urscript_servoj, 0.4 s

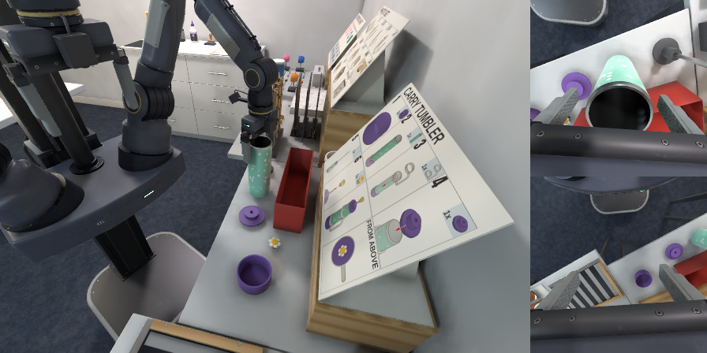R joints -45 13 4 89 -14 93 50, 317 -24 1211, 0 0 -100, 0 100 0, 110. L joints 10 12 -8 114 -23 51 -3, 370 338 974, 0 0 -100, 0 100 0, 110. Torso joints 538. Base. Camera 744 -155 1388, -44 63 -64, 80 60 3
servoj([-0.7866, 0.2303, 0.0631, 1.5524, -0.2432, 1.6257, 0.8681]) # right
rq_move(0) # right
servoj([0.1692, 0.2093, -0.1329, 1.9866, -0.3999, 0.8851, -0.0518]) # left
rq_move(0) # left
set_torso([0.538])
set_base([0.000, 0.000, 0.0000])

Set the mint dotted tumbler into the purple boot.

servoj([0.1803, 0.2436, -0.1425, 2.0080, -0.4100, 0.8240, -0.0466]) # left
set_base([0.000, 0.000, -0.0001])
